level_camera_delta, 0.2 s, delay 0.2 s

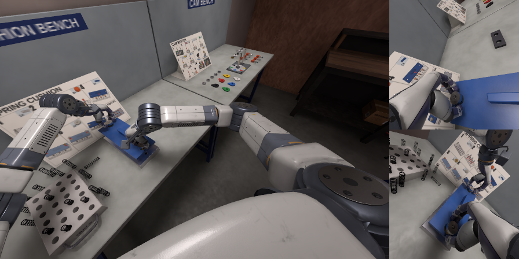R -235 477 322, 1 100 1, -90 1 43, 37, tips 15 21 124, 24 72 125, 6 73 125, -10 40 63, -22 40 56. L -437 476 456, -1 100 -1, -10 -1 -100, 35, tips 15 -22 124, 24 -71 125, 6 -72 125, -10 -42 59, -22 -40 53. Base. Camera 587, 0 76 65, 100 0 0

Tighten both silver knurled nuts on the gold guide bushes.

R500500501498405501492t500506500i500495500m500495500r500500502l501499503 L501501501500405500496t500496501i500502501m500503501r500501508l500501506 B500500500
